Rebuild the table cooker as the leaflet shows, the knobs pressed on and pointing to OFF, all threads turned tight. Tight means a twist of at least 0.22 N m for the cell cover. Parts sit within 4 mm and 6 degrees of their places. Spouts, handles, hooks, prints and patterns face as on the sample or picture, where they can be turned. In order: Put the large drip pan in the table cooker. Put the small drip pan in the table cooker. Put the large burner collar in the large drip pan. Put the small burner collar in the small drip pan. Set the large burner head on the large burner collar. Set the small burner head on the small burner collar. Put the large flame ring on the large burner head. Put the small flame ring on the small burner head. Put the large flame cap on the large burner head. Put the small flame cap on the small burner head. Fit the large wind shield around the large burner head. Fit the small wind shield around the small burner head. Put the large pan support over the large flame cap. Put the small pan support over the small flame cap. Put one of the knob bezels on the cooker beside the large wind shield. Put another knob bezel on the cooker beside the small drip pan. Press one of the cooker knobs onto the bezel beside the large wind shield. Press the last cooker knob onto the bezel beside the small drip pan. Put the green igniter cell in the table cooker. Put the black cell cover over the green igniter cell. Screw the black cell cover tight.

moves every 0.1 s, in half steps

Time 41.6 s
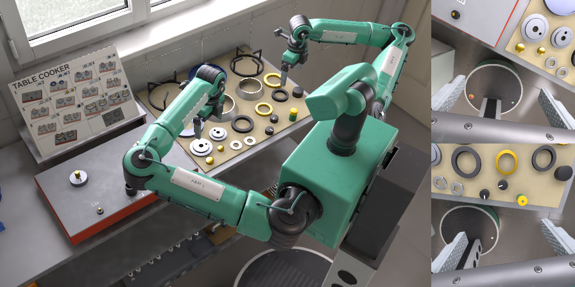C548 R582789593501600500558499581110e675748599 L506791524500600500559500581110e462746443

R502498498 L502498498
B503504504
L499498496 B509513514
B517525526
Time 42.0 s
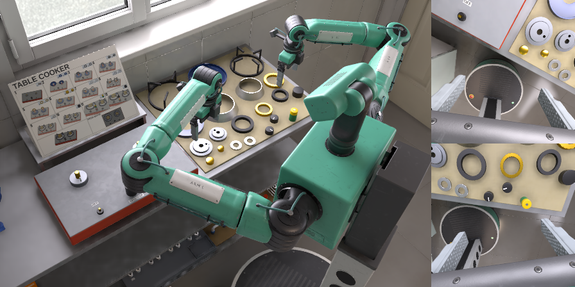C548 R579790592500600500557500582110e669748599 L503790522500600499557501582110e459746439

R489496492 L489502492 B525536538
B530544546
B532547550
B531546549
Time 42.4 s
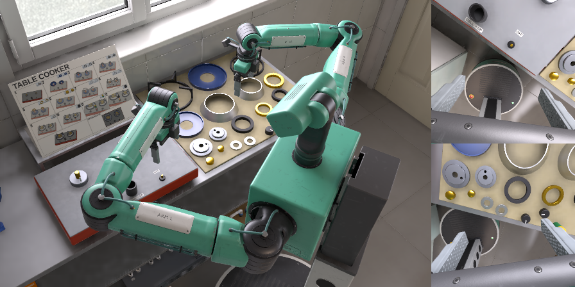C548 R532790576501600500544499590110e628747598 L468791495501600500544500590110e442746411

B527540543
B521532535
B515522524
B507510511
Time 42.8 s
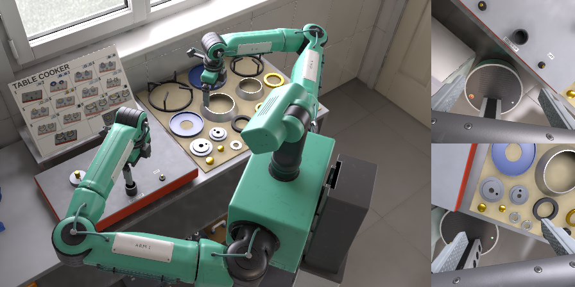C548 R507789562501600501535499594110e596748593 L451791476501600500536499593110e430746388

hold
hold
hold
hold
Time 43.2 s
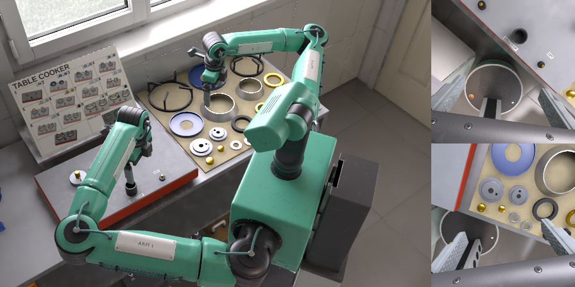C548 R508790564500600500535500594110e595748593 L452791478500600500536500593110e430746387

hold
hold
hold
hold
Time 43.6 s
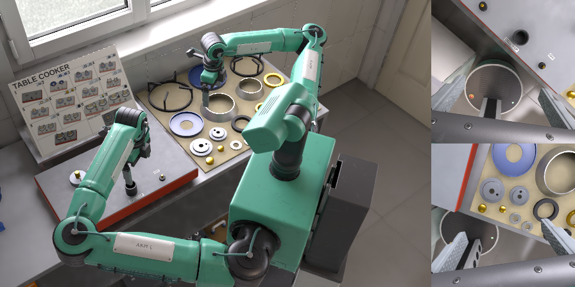C548 R507790563501600500535499594110e595748593 L451791477501600500535500593110e430746387

hold
R504504514 L493496481
R507514533 L482494460
R513524559500504500500 L474492435
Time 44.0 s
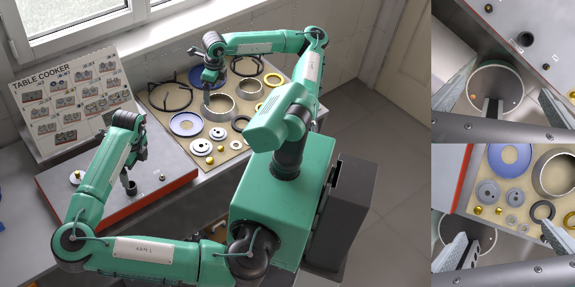C548 R508792569501600500535499594110e597750593 L449790472501600500536500593110e430746383

R516532581500512500460 L469490413
R517538592500522500460 L468488402
R518540594500528500460 L471488397
R518538596502532500460 L477490394
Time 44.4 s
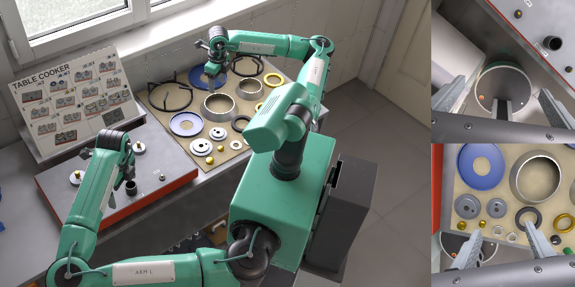C548 R512801590501600499551500586054e604759592 L442788451500600500536500593110e431747362

R518538596502536502460 L481488396e524502402
R518538596502536502500 L487488395e530500403
R518538596502536500500 L495488394e537504404
R518540596502536500500 L501486395e543506403
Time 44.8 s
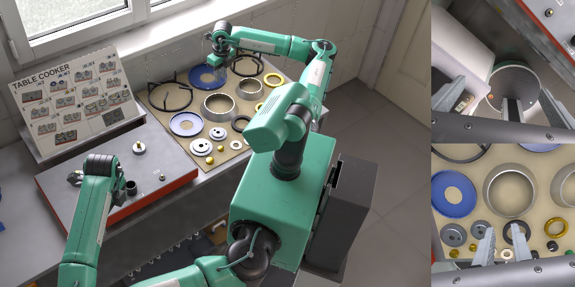C548 R516810612501600500572500569024e607762591 L439786428500600500536500593110e438748339

R516540597502536500500 L505486394e549506406
R516536595502536500500 L513486395e556506409
R518536596502536502500 L520488398
R518536598502536502500 L523488408
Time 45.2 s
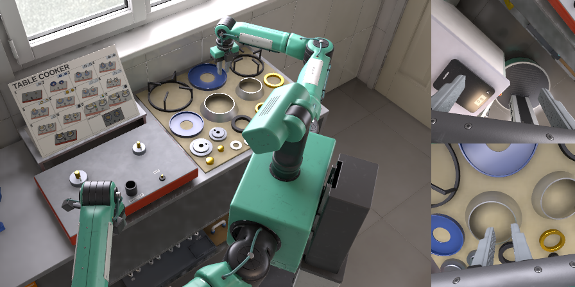C548 R520819633501600500588500547024e605760591 L442783405500600500536500593110e451750318

R516538599500536500500 L523488422
R514538597502536500500 L517492449
R514540597502536500500e447486514 L510496470
R513544589502536502500e441498515 L504498487
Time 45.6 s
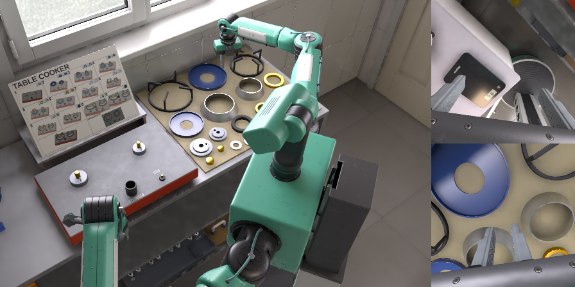C548 R524828654501600500597499522024e595756594 L445782396500600500536500593110e460752308

R511552575502536502500
R507558549502536500500
R504560526502534500500
R499544508502526502500
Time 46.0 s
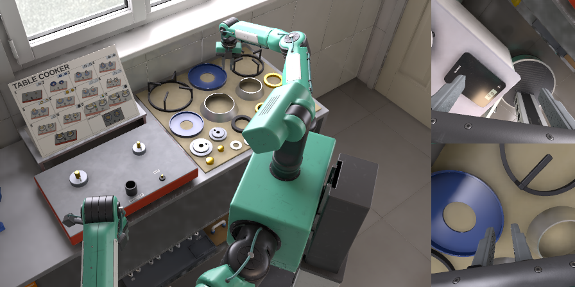C548 R525842664501600500600499497024e584758596 L445782396500600500536500593110e460751307

R500526500502518502500
R500510498502510500500 L503498495
hold
hold
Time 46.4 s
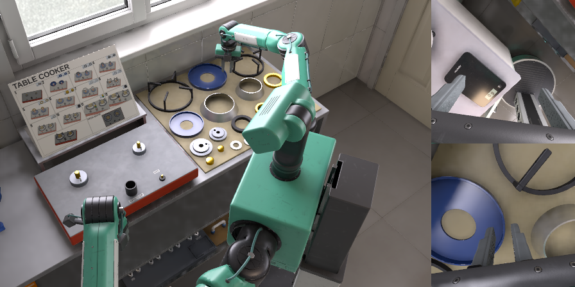C548 R525845664501600501600499490024e582759596 L446782396500600500536500593110e460751307

hold
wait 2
R501494496 L501498496
L501498494
hold
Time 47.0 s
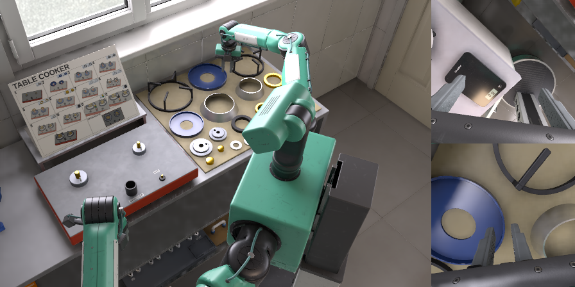C548 R525844664501600501600500490024e583759596 L446781395500600500536500593110e460751307

hold
hold
R502510498
R502524498
R502530498
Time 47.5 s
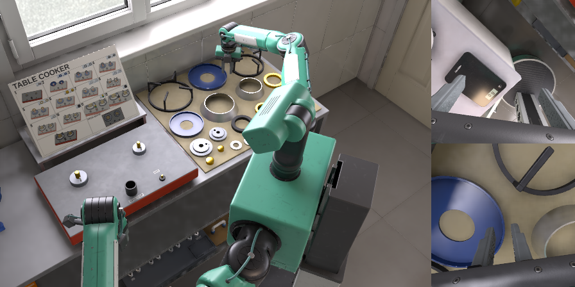C548 R525847664501600501600499491024e582759596 L446781395500600500536500593110e461751307

R502530500
R502526498
R502522498500500500500
R502516498
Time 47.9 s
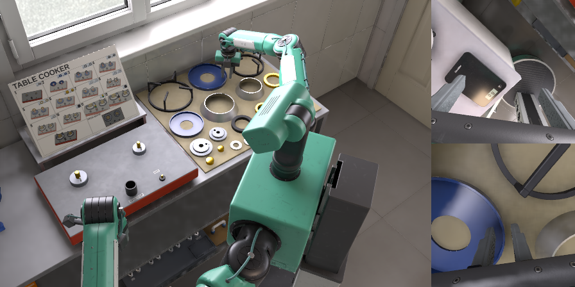C548 R525853664501600501600499490024e579762596 L446781395500600500536500593110e461751307

R502512498
R500504498
hold
hold
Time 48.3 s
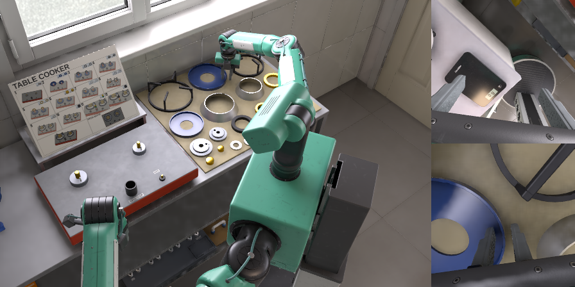C548 R525856664501600500600499490024e578762596 L446781395500600500536500593110e461751307

R502496498500500500476
hold
hold
hold
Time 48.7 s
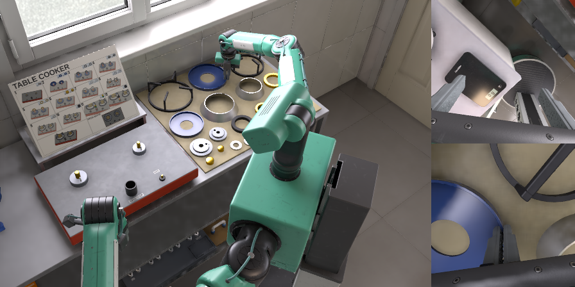C548 R525856664501600500600499490003e578762596 L446781395500600500536500593110e461751307

hold
R502498498500500500500
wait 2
R502478498
R501456496
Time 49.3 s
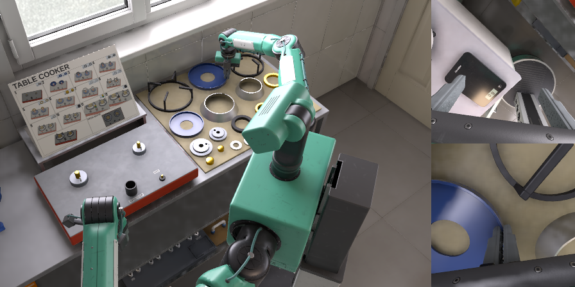C548 R525853664501600500600499490003e578762596 L446781395501600500536500593110e461751307

R501428494
R501406492
R497408482
R493424469
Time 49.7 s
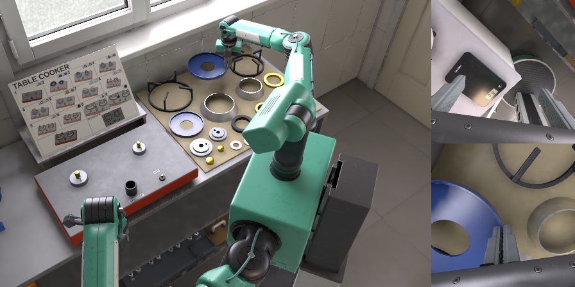C548 R525835662501600501599499490003e586758596 L446781395500600500536500593110e461751307

R486446443
R480468420498500500500
R476480402
R475486395
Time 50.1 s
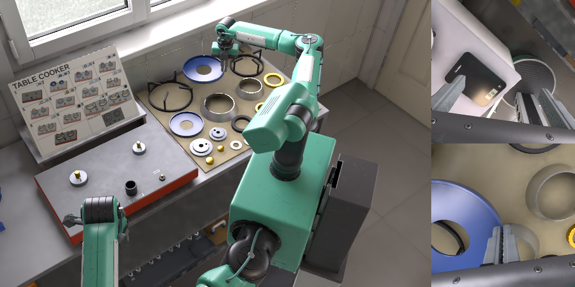C548 R520829644501600501599499490003e596758594 L446781395501600500536500593110e460751307

R474488393
R476490392
R478490390
R478490392
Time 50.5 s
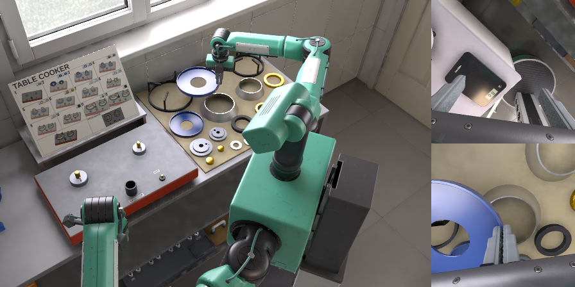C548 R515827621501600501599499490003e603760592 L446781395501600500536500593110e460751307

R479490394
R480490392
R480490392500500500500
R482490391
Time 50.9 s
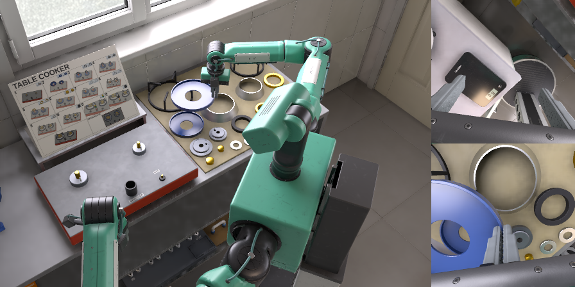C548 R510825598501600501599499490003e604760592 L446781395500600500536500593110e460751307

R482490391
R481490394e471484508 Le500500502
R477490394e457476510 Le500500500
R471488395e443474510
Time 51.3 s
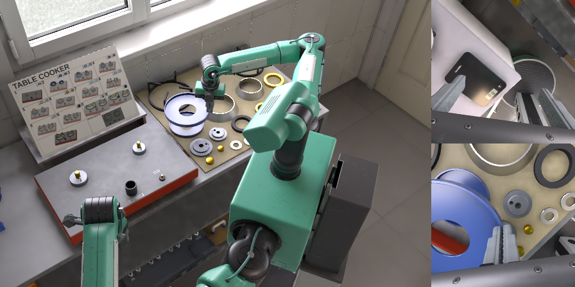C548 R505823574501600501599499490003e597757593 L446781395500600500536500593110e460751307

R461488401
R446488409
R434490419500500500500
R427492426
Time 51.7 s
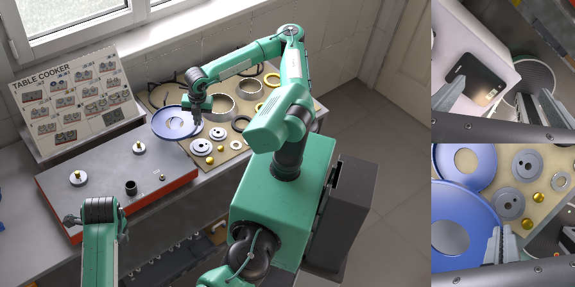C548 R493821555502600501599498490003e578750596 L446781395500600500536500593110e460752307

R419492431e375462490
R416494435e380466483
R414494436e383472476
R414496436
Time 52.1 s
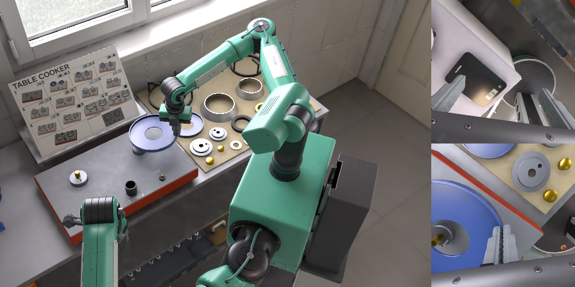C548 R474821540502600500599498490003e551743592 L445782395500600500536500593110e460752307

R414496438
R414496438
R414496438
R416496437e403494447
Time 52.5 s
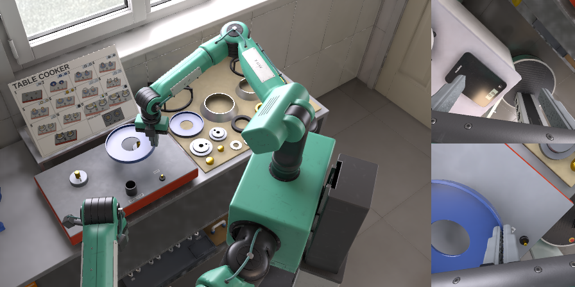C548 R454821526502600500599498490003e528741584 L445782395500600500536500593110e460752307

R416496437e407494441
R414496440
R414496440
R411496442
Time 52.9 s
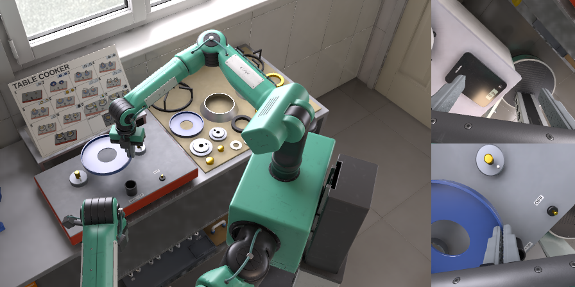C548 R435821512502600500599498490003e508741570 L445782395500600500536500593110e460752307

R408496451
R409500457
R420508467
R436518475
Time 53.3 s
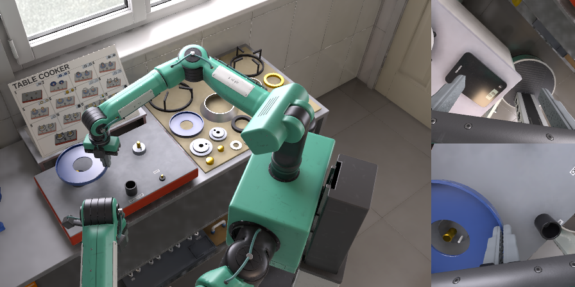C548 R416823502502600500599498490003e493745555 L445782395501600500536500593110e460752307

R460520488
R481516497
R494506503
hold
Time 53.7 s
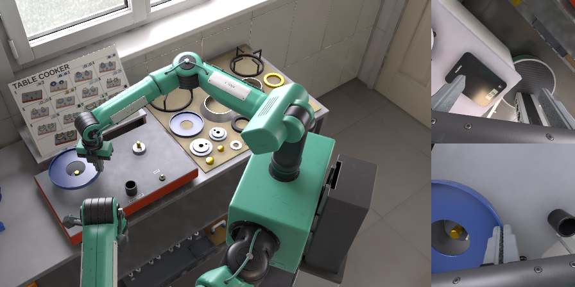C548 R411826500501600500599499490003e489748549 L445782395501600500536500593110e460752307

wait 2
R502498502
hold
R503500506
hold
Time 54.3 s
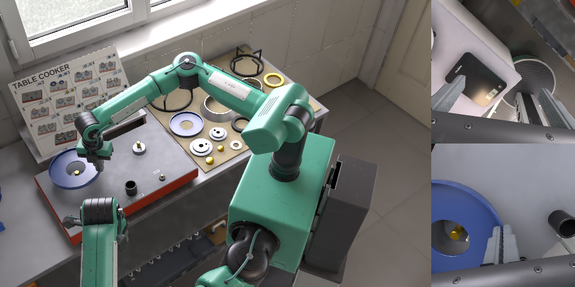C548 R411827501501600500599499490003e489748549 L445782395501600500536500593110e460752307

hold
hold
R504498499500500502500
R504502497499500504500
R504506497
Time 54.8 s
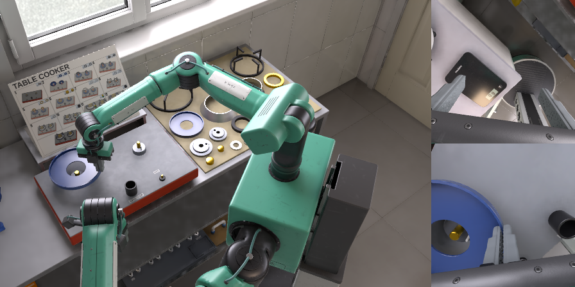C548 R412827501500600500599500490003e490749550 L445782395501600500536500593110e460752307

R503508495497500505500
R503508495
R504508499e497500496
R502508502
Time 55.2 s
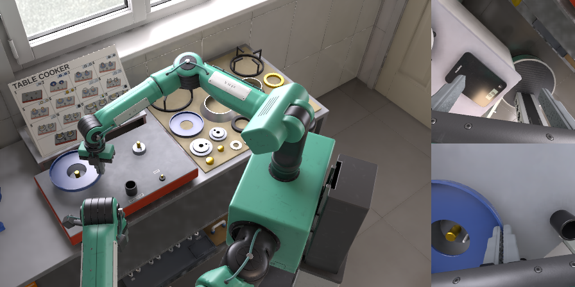C548 R412830500499600498599501490003e490749550 L445782395501600500536500593110e460752307

R500506500
R502510500
R502508502
R502508502
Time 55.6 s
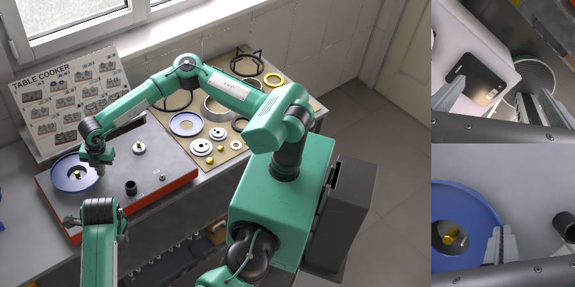C548 R412832500499600498599501490003e489750550 L445782395501600500536500593110e460752307

R502508502
R502508502
R502508502
R502510500
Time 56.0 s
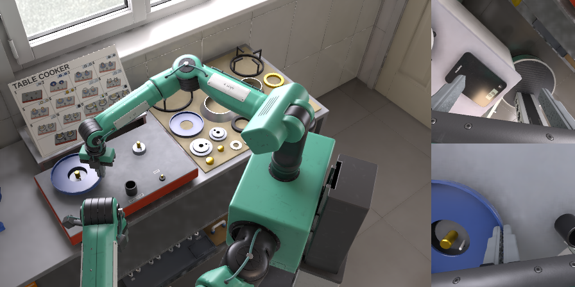C548 R412834500499600498599501490003e489752550 L445782395501600500536500593110e460752307

R502510500
R502508502
R504508501
R504508501
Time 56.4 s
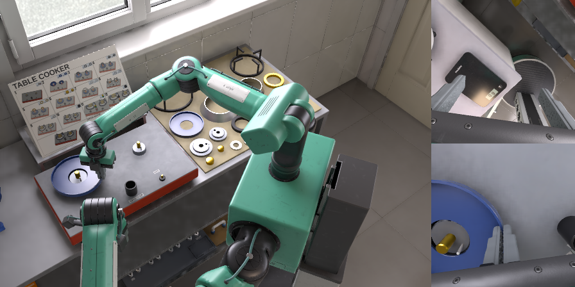C548 R412837500499600498599501490003e489753550 L445782395501600500536500593110e460752307

R502508502
R502508500
R502508500
R502508502
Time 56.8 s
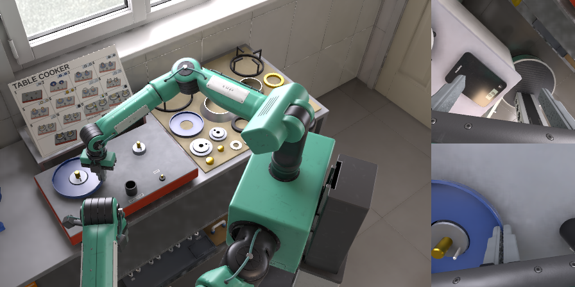C548 R412840500499600498599501490003e489755549 L445782395501600500536500593110e460752307

R502508502
R502508502
R502508500500500500513
hold
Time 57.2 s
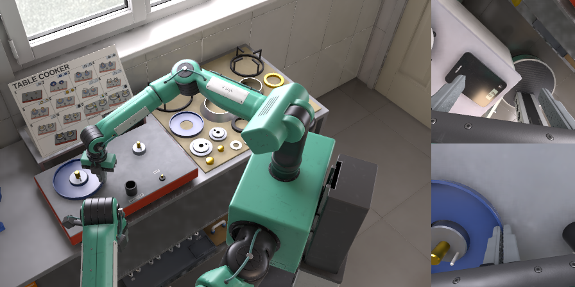C548 R412842500499600498599501490004e488756549 L445782395501600500536500593110e460752307

hold
hold
hold
hold
R505478505
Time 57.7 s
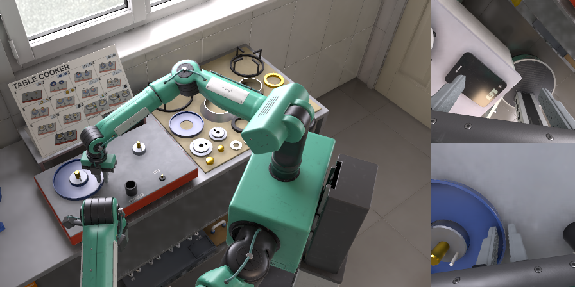C548 R412842500499600498599501490016e488756549 L445782395501600500536500593110e460752307

R509458509
R523448521
R542446536500500500508
R559452556
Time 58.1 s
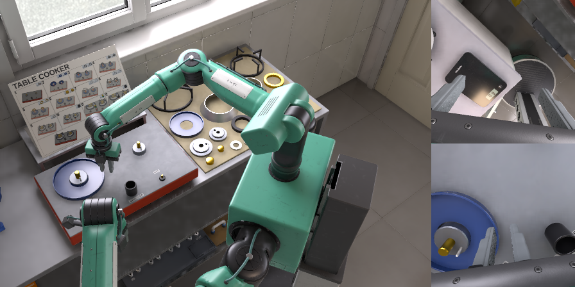C548 R418831506498600498599501490024e493750555 L445782395501600500536500593110e460752307

R573464568
R579472573e569474569
R580476575
R582482575
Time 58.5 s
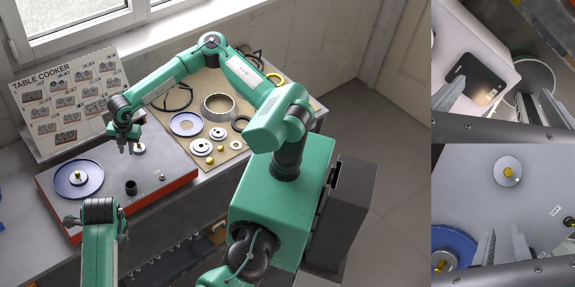C548 R434825522498600498599502490024e509744571 L446782395501600500536500593110e461752307

R582490575502500498500
R582494577
R580500577
R580508577500498498500e585506544
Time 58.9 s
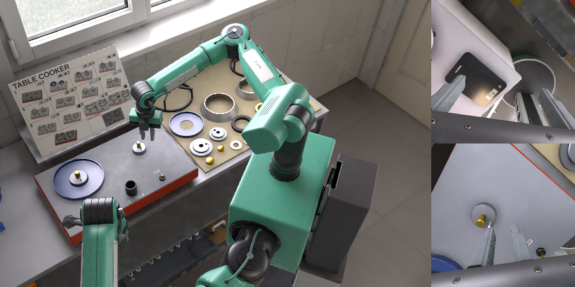C548 R452824539499600499599501490024e529744584 L446782395501600500536500593110e461752307

R579514573e582506537
R579524573
R577530572
R575534572502500498500
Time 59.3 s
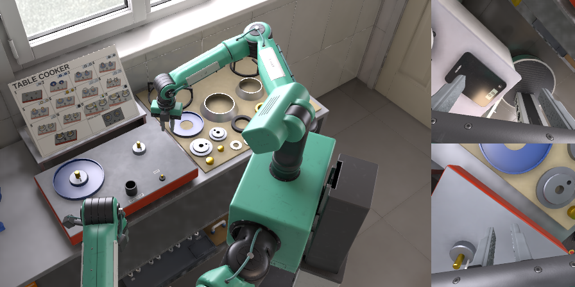C548 R468830556499600499600501491024e549747593 L446781395501600500536500593110e460752307

R575534572
R575536570e583520514
R575536570e584516510
R575534570
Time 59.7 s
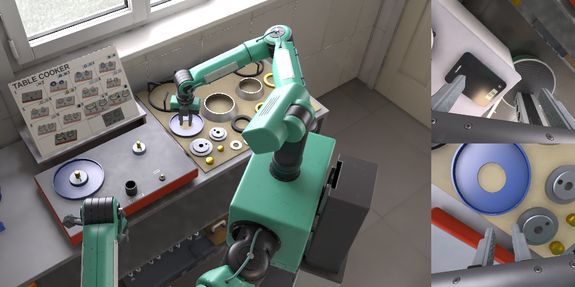C548 R485838572500600500600500491024e568752596 L446781395501600500536500593110e460752307

R575532570
R568532563
R556526553
R537516535
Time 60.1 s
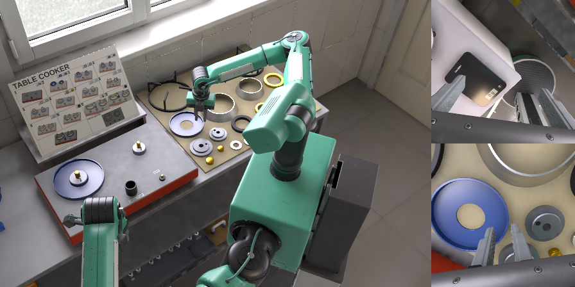C548 R498844585500600500600500491024e585757596 L446781395500600500536500593110e460752307

R521508521502500498500
R509502509
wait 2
R502498500
R502500500
